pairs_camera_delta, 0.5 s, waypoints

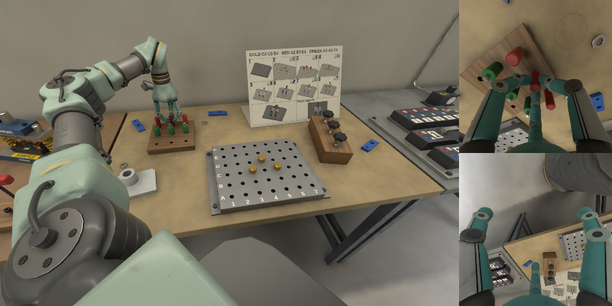R 390 67 197, 0 73 68, -75 -45 48, 142, tips 0 -82 147, 71 41 147, -71 41 147. L -234 -140 742, 0 73 68, -12 -68 72, 13, tips 0 15 146, 13 -8 146, -12 -7 145. Base. Head 41 43. Camera 469, 0 -73 -68

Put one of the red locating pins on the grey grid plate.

R: position x=+0 y=+0 z=+0 rotation rx=+0.1 ry=+0.0 rz=+0.0 | L: position x=+19 y=-33 z=-46 grip=-13 thumb thumb_x=+0 thumb_y=-7 thumb_z=-3 index index_x=-8 index_y=+6 index_z=-4 middle middle_x=+8 middle_y=+4 middle_z=-4 | base forward=+0 left=+0 turn_left=+0.0
